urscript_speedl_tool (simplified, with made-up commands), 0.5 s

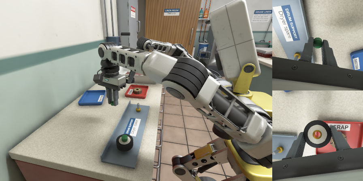R -36 270 731, -37 93 -1, -3 0 100, 56. L -98 286 494, 0 100 0, -84 0 54, 20. Base. Camera 389, 0 43 90, 100 0 0

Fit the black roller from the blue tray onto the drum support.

right: speedl(in_tool([-0.055, -0.237, -0.013, 0.20, 0.00, -0.51]), a=5)
right: rq_move(148)
left: speedl(in_tool([0.000, 0.000, 0.000, 0.00, 0.00, 0.00]), a=5)
left: rq_move(255)
set_base([0.000, 0.000, 0.000])
